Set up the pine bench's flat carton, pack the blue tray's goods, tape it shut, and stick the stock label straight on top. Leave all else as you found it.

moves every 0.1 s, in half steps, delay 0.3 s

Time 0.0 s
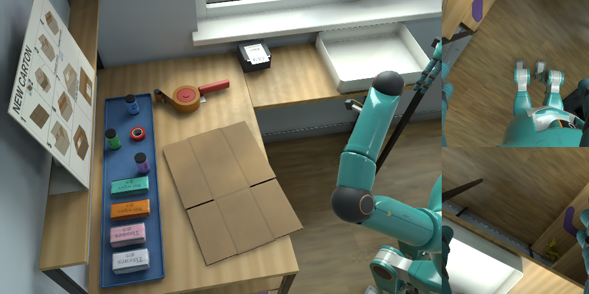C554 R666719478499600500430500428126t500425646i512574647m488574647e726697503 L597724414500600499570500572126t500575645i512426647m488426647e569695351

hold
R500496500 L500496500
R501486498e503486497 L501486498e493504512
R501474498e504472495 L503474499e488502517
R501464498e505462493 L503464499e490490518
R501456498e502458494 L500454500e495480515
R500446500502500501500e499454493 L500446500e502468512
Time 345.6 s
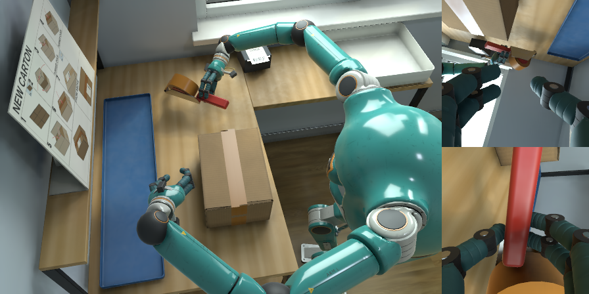C554 R478764498464536414484407468016t500483645i512518646m488515646e566720530 L464716384508552585403522496031t500525646i512477647m488477647e522707298

R503504519526480490500
R507498523527478488500
R507498523527478488500
R506496522529478489500m500484493
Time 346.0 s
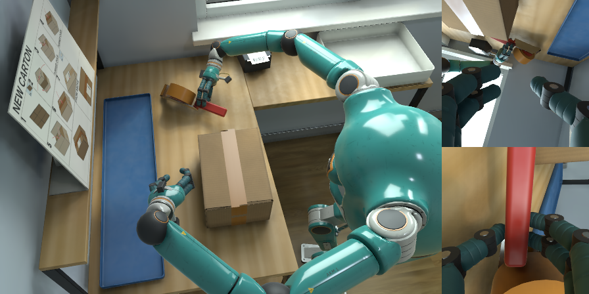C554 R476772500475549416484413454016t500484645i512518646m488516646e557721525 L464716383508552585403522496031t500525646i512477647m488477647e522707298

R506496522531478489500
R506498520530478491500
R506500522529478493500
R504500521528478495500
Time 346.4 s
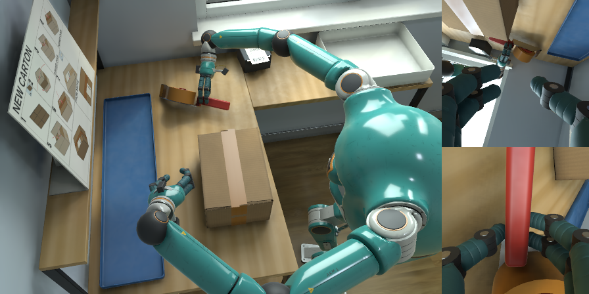C554 R478772505494567426487426434016t500484645i512518646m488516646e548717519 L464716383508552585403522496031t500525646i512477647m488477647e522707298

R504500521528478495500
R504502521530478496500
R503502523529478498500
R501502522529478499500
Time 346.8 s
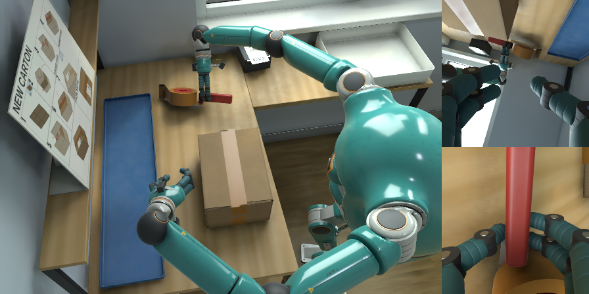C554 R479773510508582443496443418016t500484645i512518646m488516646e542714514 L464716383508552585403522496031t500525646i512477647m488477647e522707298

R501504522530476500500
R501506522530478502500
R500506524529478504500
R500504524529478504500
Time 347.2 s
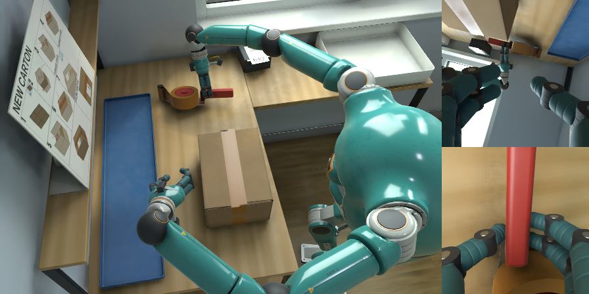C554 R480774516518592465510463408016t500484645i512518646m488516646e540710512 L464716383508552585403522496031t500525646i512477647m488477647e522707298

R500506524528478506500e509480510
R500508524528478506500e513478510
R500506524526478505500
R501502513516486503500
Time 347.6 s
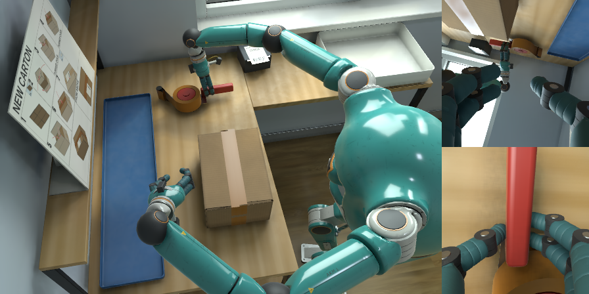C554 R480775522519598490526485405016t500484644i512518646m488516646e542706514 L464716383508552585403522496031t500525646i512477647m488477647e522707298

hold
hold
hold
R502502501t500513495i500487496m500491497
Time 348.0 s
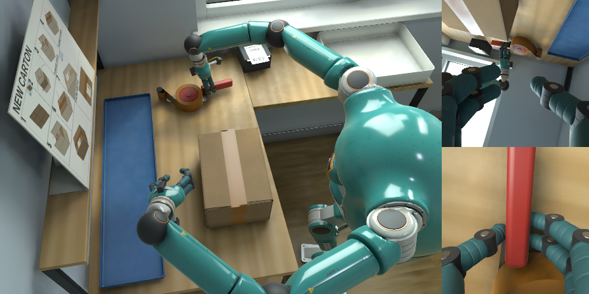C554 R480776526516598508539501408016t500484644i512518646m488516646e544704515 L464716383508552585403522496031t500525646i512477647m488477647e522707298

Rt500499500i500499500m500499500
Rt500499500i500501500m500501500
R500498500t500498500i500503500m500503500
Rt500498500i500504500m500504500
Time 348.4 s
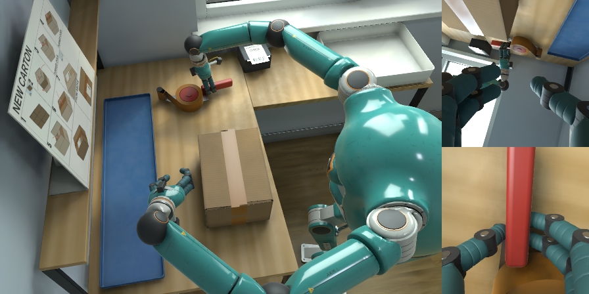C554 R480777526516598508538501408018t500483645i512519647m488517646e544704516 L464716383508552585403522496031t500525646i512477647m488477647e522707298

Rt500492500i500508500m500508500
Rt500489500i500508500m500510500
Rt500491500
hold
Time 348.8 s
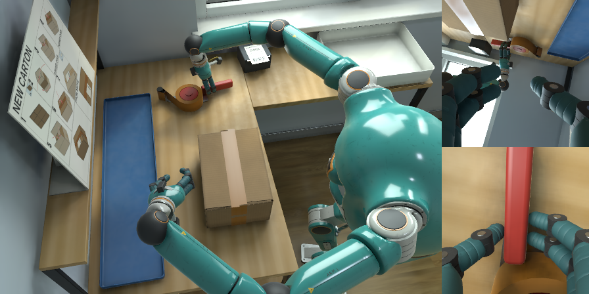C554 R480777526516598508538501408026t500479645i512523647m488521646e544704516 L464716383508552585403522496031t500525646i512477647m488477647e522707298

hold
hold
hold
hold
hold
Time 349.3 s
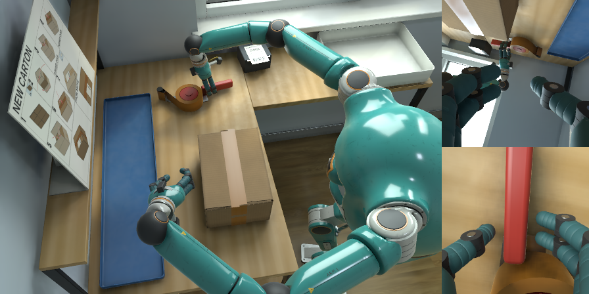C554 R480777526516598508538501408042t500470645i512529647m488529646e544704516 L464716383508552585403522496031t500525646i512477647m488477647e522707298

R499500502
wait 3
R506456502
R512412503
R515396505
R515406505
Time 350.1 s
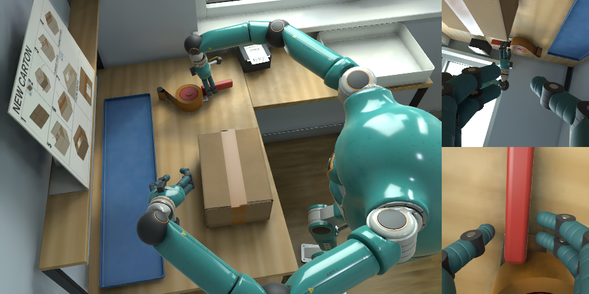C554 R480777526516598508538501408042t500470645i512529647m488529646e543704515 L464716383508552585403522496031t500525646i512477647m488477647e522707298

R509440504
hold
hold
hold
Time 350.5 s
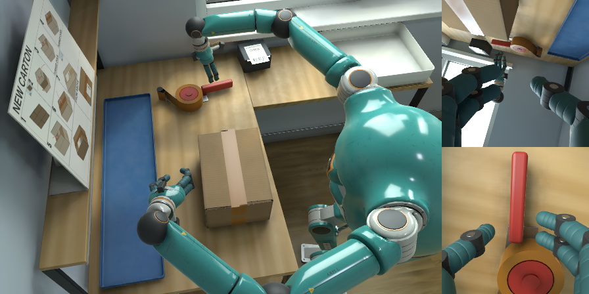C554 R483757527516598508538501408042t500470645i512529647m488529646e548695518 L464716383508552585403522496031t500525646i512477647m488477647e522707298

R500500500
B499497501
B496492503
B492487505
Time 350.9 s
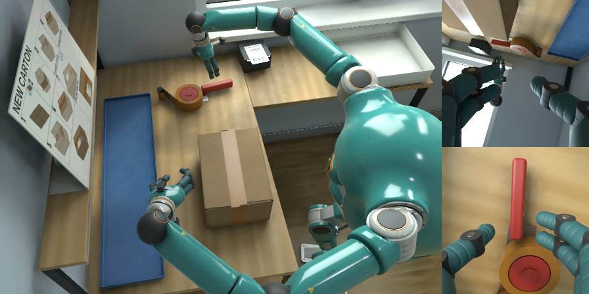C554 R483754527516598508538501408042t500470645i512529647m488529646e548695518 L464716383508552585403522496031t500525646i512477647m488477647e522707298

B489483506
B486478507
B484474509
B482470511
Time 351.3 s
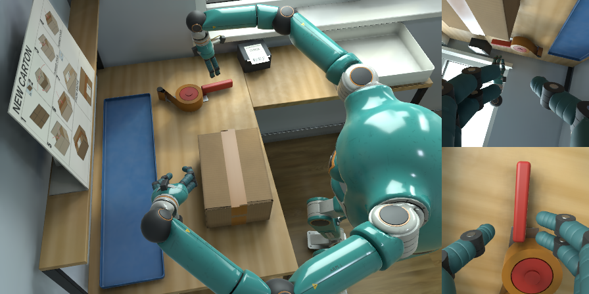C554 R485754530516598508540501408042t500470645i512529647m488529646e550695522 L467716386507552585403522495031t500525646i512477647m488477647e527707302

B481467511
B480465512
B478464513
B478464513
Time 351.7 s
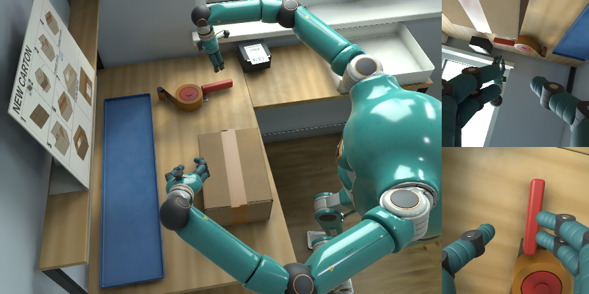C554 R489754539516598509542501409042t500470645i512529647m488529646e554695532 L476716394505552585403522492031t500525646i512477647m488477647e537707312

B478463512
B478464512
B479466512
B481468511
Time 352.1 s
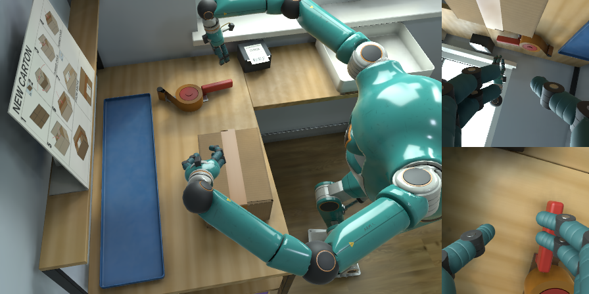C554 R493754548516598509545501411042t500470645i512529647m488529646e558695542 L485716403502552586403522488031t500525646i512477647m488477647e548707321

B483471510
B485475509
B487479508
B490484506
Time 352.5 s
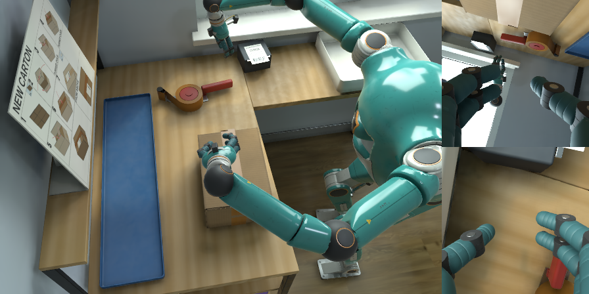C554 R497754559515598510549501413042t500470645i512529647m488529646e563695557 L495716414498552585404522485031t500525646i512477647m488477647e562707336

B493489504
B496494502
hold
hold
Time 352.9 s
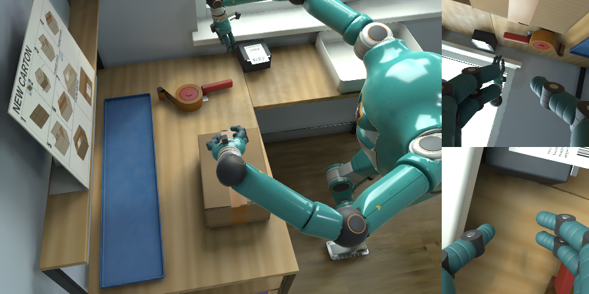C554 R499754564515598510550501414042t500470645i512529647m488529646e565695563 L500716419497552585404522483031t500525646i512477647m488477647e568707342

R497500492498498504500 L513510534510494491500t500498499i500501499m500501499
R495500487499496506500 L529518574519486482500t500494498i500504499m500503499
R495500487499496508500 L536520588523484477500t500498500i500501500m500501500
R493498486499494508500 L537518586523484477500t500496499i500503500m500503500
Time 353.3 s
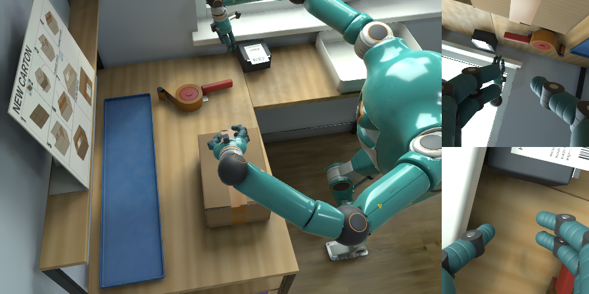C554 R499754564515598510551501414042t500470645i512529647m488529646e565695564 L500716420496551586404523482031t500525646i512477647m488477647e569707343

R493500486499494508500 L535520585523484477500t500501500i500500501m500500501
R494500484499494508500 L534520587523484477500t500501500i500501500
R496500485497496507500 L534522587521482476500i500499500
R494498484498496506500 L532522586517482477500
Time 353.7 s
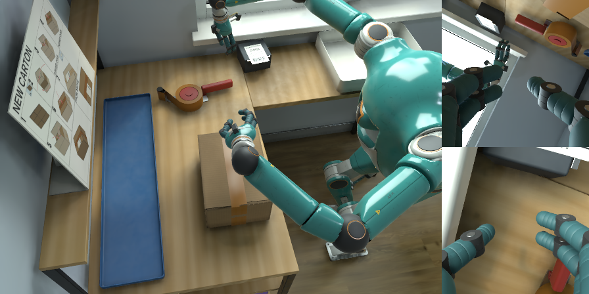C554 R498754561509599510554503416042t500470645i512529647m488529646e566694565 L508720439493538592412542477024t500521645i512479647m488479646e570714341

R495498482498494504500 L532522588516482474500
R494498480498494504500 L530522587516482474500
R494498480498496504500 L529524584514482473500
R494498478499496502500 L526524585512484472500
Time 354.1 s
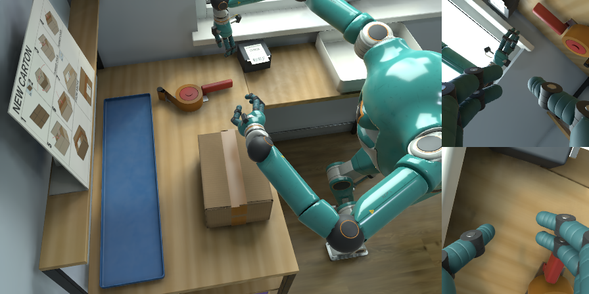C554 R496754557503600508557505418042t500470645i512529647m488529646e568694566 L516725460486525596428563472026t500522645i512479647m488479647e568719344

R497498477500494500500 L524522585508484471500
R497498477500494500500 L525524583506484470500
R495496476500494500500 L525524583505482469500
R496498474501494498500 L527530584501482468500
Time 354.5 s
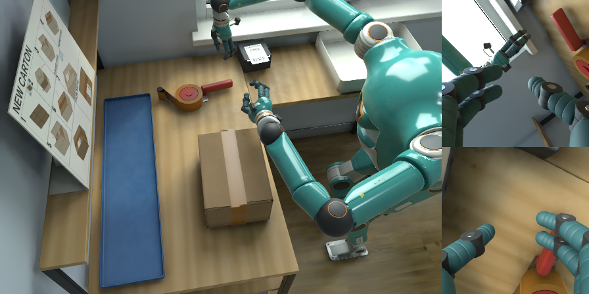C554 R495753552501600508560505420042t500470645i512529647m488529646e567694565 L521731479479521595446579470026t500522645i512479647m488479647e561708354

R498498471502494496500 L526532585498484469500
R498500469502494494500 L530534587496486470500
R498500469502494494500 L534534587491486470500
R499502467503494493500 L538534588489488469500
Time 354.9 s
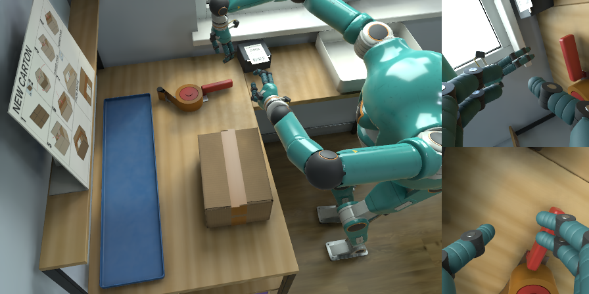C554 R494753547502600508563505423042t500470645i512529647m488529646e565693564 L526736495473525593468589467026t500522645i512479647m488479647e557692371

R502504466503494493500 L540536589488490468500e521462622
R501504463504494491500 L539538585485490469500
R501504463502494490500 L541536586485490469500
R501504468502496490500 L539534580486492472500
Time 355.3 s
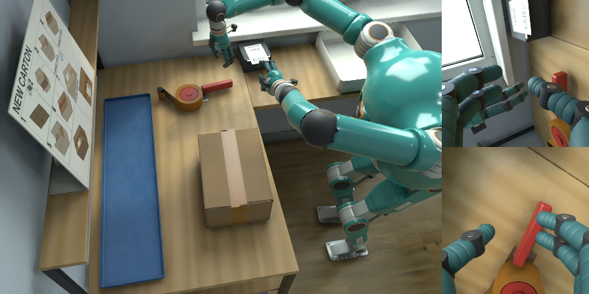C554 R494753540506599511567504426042t500470645i512529647m488529646e561694560 L534744514471537588492591460026t500522645i512479647m488479647e556683396

R500502480502498494500 L524520550490496483500
L508506517
hold
hold
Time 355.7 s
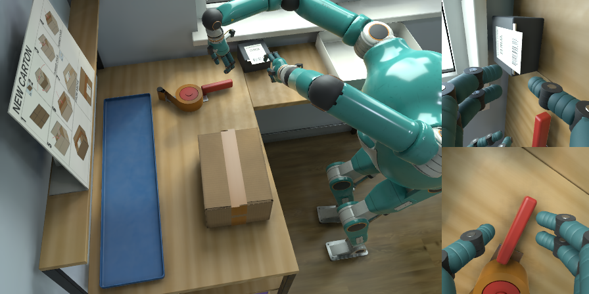C554 R494754533513598513570500429042t500470645i512529647m488529646e557695554 L542752532476552582514586450026t500522645i512479647m488479647e563679422

L493524517512500503500
L487548536522502505500
L482558542525502507500e467644495
L481552540525502509500e483634493
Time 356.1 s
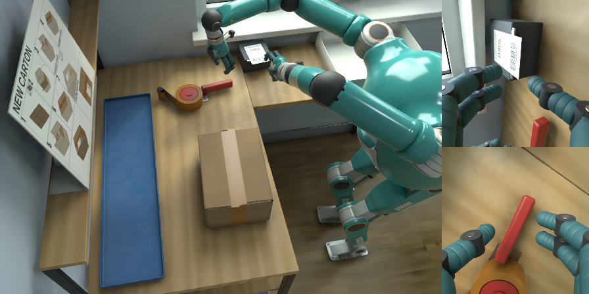C554 R495754533513598513570501429042t500470645i512529647m488529646e556695553 L542754534475550583514587452026t500522645i512479647m488479647e563682424

L490532524515502506500e493590495
L499512508506500502500e499536497
Le500504496
hold
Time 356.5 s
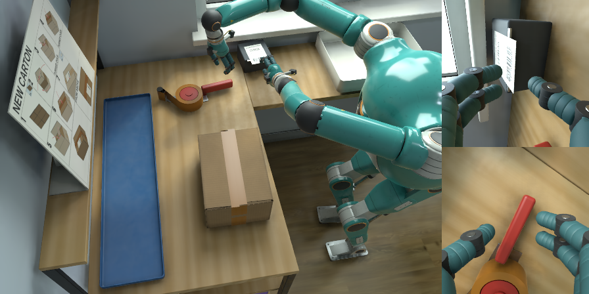C554 R494754533513598513570500429042t500470645i512529647m488529646e556695553 L539765542475535590509594466026t500522645i512479647m488479647e559708423

hold
L495502511502500501500
L492504523
L492506527503500499500
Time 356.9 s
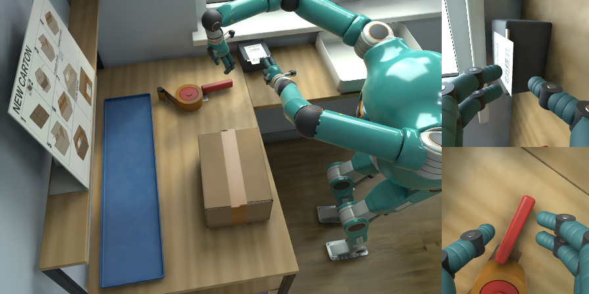C554 R494754533513598513570500429042t500470645i512529647m488529646e556695553 L539764542475535590509594467026t500522645i512479647m488479647e559709423

L491504526504500500500
L491506526504500502500
L490506524
L495502515502500501500
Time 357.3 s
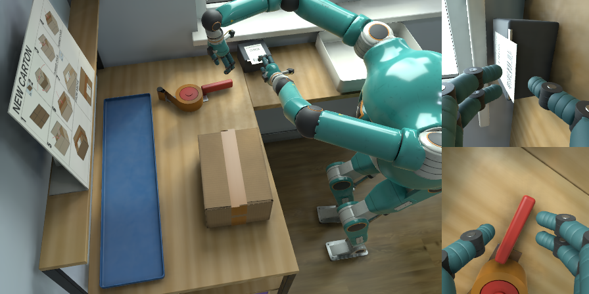C554 R494754533513598513570501429042t500470645i512529647m488529646e556695553 L537765547475533591509594468026t500522645i512479647m488479647e560713426

hold
hold
L500500500
Lt500496500i500505500m500505500
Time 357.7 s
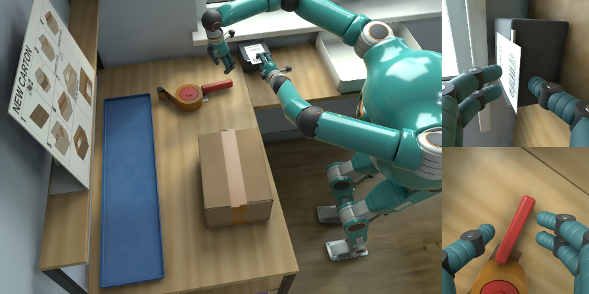C554 R494754533513598513570501429042t500470645i512529647m488529646e556695553 L536766551475531592508595470026t500522645i512479647m488479647e562718429

Lm500506500
L502500501t500496500i500505500m500506500
Lt500496501i500505500m500506500
Lt500496501i500505500m500506500
Lt500495500i500505500m500506500
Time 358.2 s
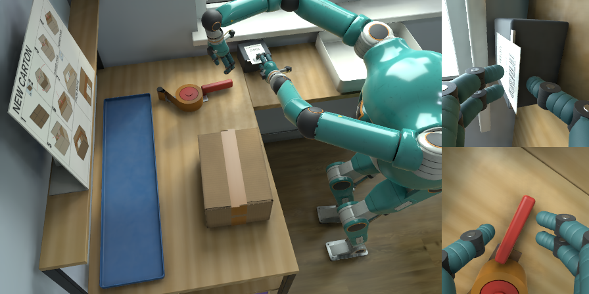C554 R494754533513598513570501429042t500470645i512529647m488529646e556695553 L536766551475531592508595470019t500519645i512482647m488483647e562718429

Lt500494500i500506500m500506500
Lt500494500i500506500m500506500
Lt500494500i500506500m500506500
Lt500494500i500506500
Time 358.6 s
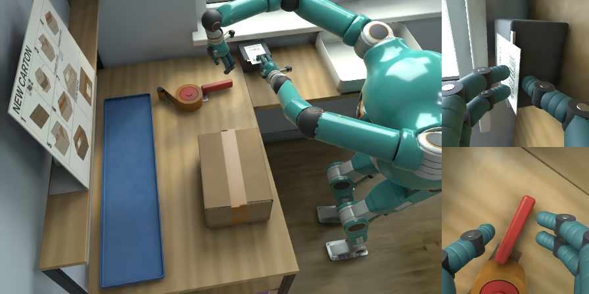C554 R494754533513598513570501429042t500470645i512529647m488529646e556695553 L536766551475531592508595470009t500514646i512488647m488489647e562718429

Lt500497498i500502499m500503498
hold
hold
hold
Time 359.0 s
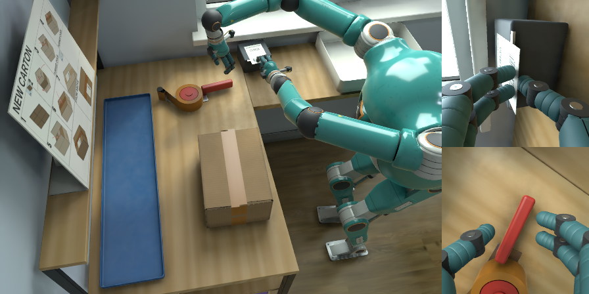C554 R495754533513598513570501429042t500470645i512529647m488529646e556695553 L536766551475531592508595470000t500509647i512493648m488493648e562718429

hold
L499480502498500499500
L498456506
L495438511494500498500
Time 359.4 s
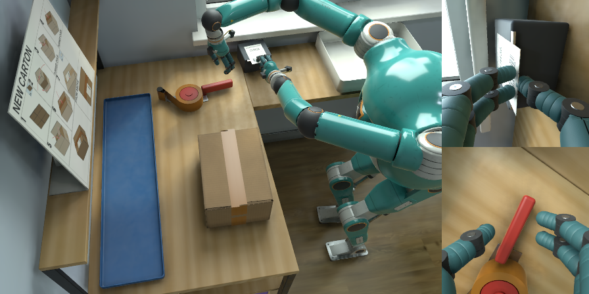C554 R494754533513598513570501429042t500470645i512529647m488529646e556695553 L536766551475531592508595470000t500509645i512493647m488493647e563719429

L495432511491500496500
L498418504490500498500
L503410493488500497500
L506404476488500497500m500501500
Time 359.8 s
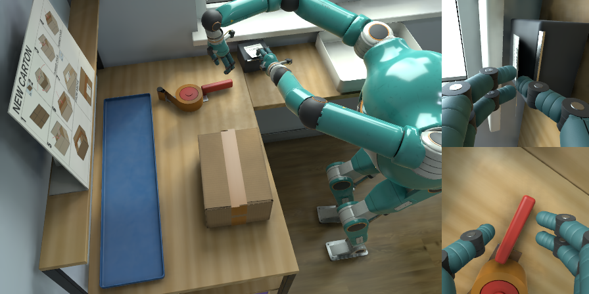C554 R494754533513598513570501429042t500470645i512529647m488529646e556695553 L535754553475535590510594467000t500509645i512493646m488494646e563704433

L510408467492500499500i500502499
L508442477496500498500
L501482492
hold
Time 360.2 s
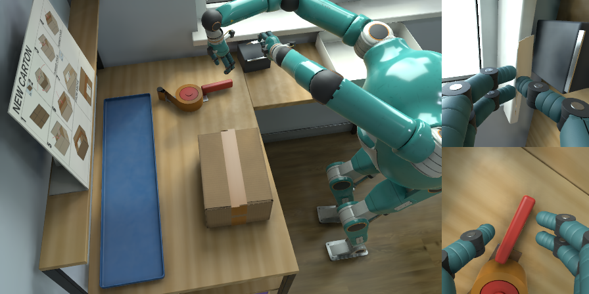C554 R495754533513598513570500429042t500470645i512529647m488529646e556695553 L537734548476542588511591460000t500509645i512493646m488494647e568679431

R500500500
R501498494500498500500t500504500i500495499m500496500 L501498494
R501486472493490501500t500505500i500494499m500495500 L497498457511500500500e470506448
R502476446488484503500 L492496418522498501500e442528394
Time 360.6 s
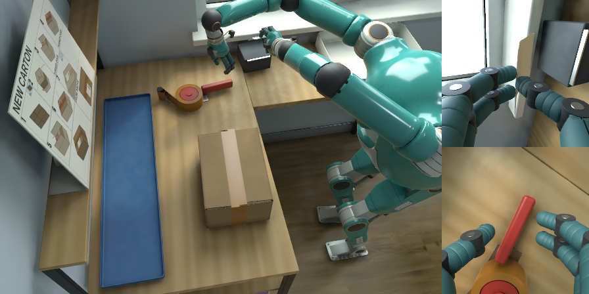C554 R494754533513598513570500429042t500470645i512529647m488529646e556695553 L537732547476543587512591459000t500509645i512493646m488494647e569676430

R501472433486480503500i500498500 L492494398526498500500e434552366
R502472431486480503500t500511497i500492498m500492498 L494494395526500500500e444568362
R503470434486480503500t500504499i500498499m500497499e497496492 L492494398526500500500e460576367
R506470437486480503500t500510497i500492498m500492498e495488487 L491498400524500500500
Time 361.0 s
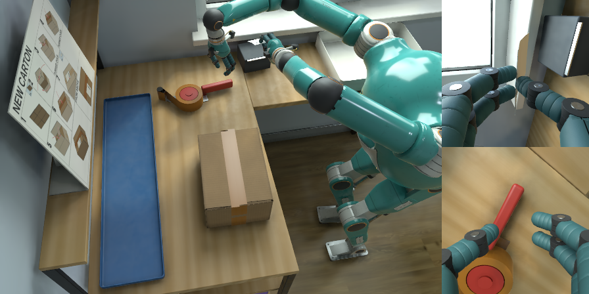C554 R495750523510599507577497437032t500475645i512524646m488524646e556694552 L536731533475531591512595471000t500509645i512493646m488494647e559682412

R506470437486480503500t500495501i500503501m500503501 L492498398520500500500
R506468435486482503500t500495502 L490496398516502503500
R508470436488482502500 L487498399514502502500
R508470440488482502500i500502501m500502501 L487500399512502503500
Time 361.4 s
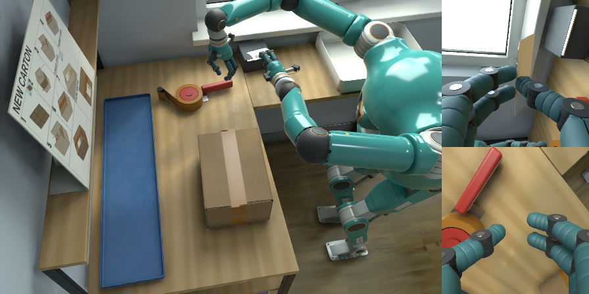C554 R495744510508600499585493448019t500483643i512519645m488519645e555692550 L534730513474517595512598486000t500509645i512494646m488494647e553693390

R510468441488482502500 L487500399507504503500
R511468444490482502500 L487500400506504502500
R514468443490482502500 L485498400503504503500
R514470443491482500500 L485498400499506502500
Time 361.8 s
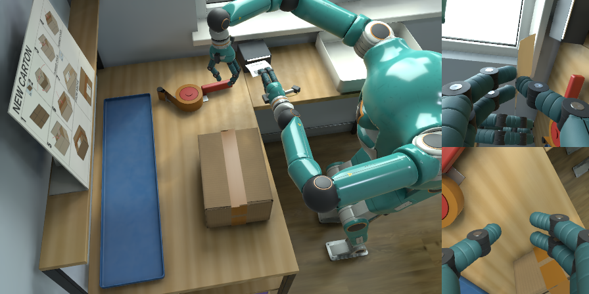C554 R497736495507599491592490462030t500476646i512523646m488523647e553689545 L531729488475507597510599496000t500509645i512494646m488494647e559712359

R516472444493482501500 L482496401495506502500e557538429
R520474443493482501500 L482494401490506502500e555524439
R523476442492482503500 L484492401487506501500
R526476441492482503500 L484490401483508499500
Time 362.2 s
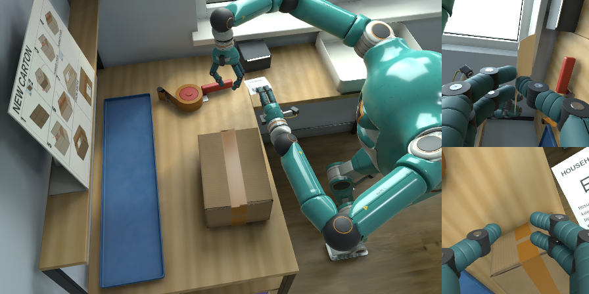C554 R500730484507599486596490474030t500476646i512523647m488523647e551688541 L528728469478506597508600496000t500509645i512494646m488494647e568721344

R527480442493482501500 L484488401478508499500
R529482443493482501500 L482484401476508500500
R532484442493482501500 L482482401472510499500
R534484443495484502500 L483482403470510498500
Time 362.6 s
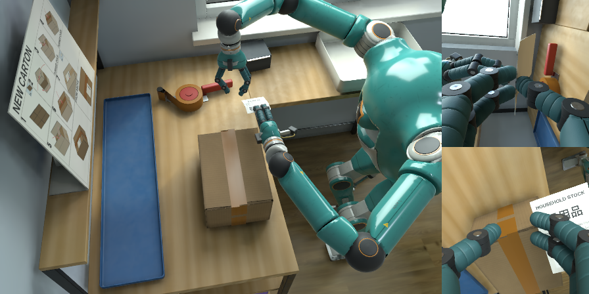C554 R506725469507598481599491490030t500476646i512523647m488523647e549686535 L525726444484519597507598482000t500509645i512494646m488494647e582719330

R534484443495484502500e496488474 L483484403470510500500
R530484446495484502500e498486475 L484486410470510500500
R519492467496490500500 L490490443481506498500
R507498488497496501500 L495496481
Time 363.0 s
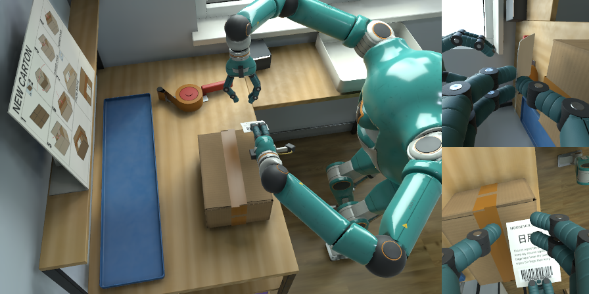C554 R513721456508597478600492503030t500476646i512523647m488523647e548684530 L521723422490539591505592461000t500509645i512494646m488494647e587709325

L499502502498500499500
hold
L500500500
hold
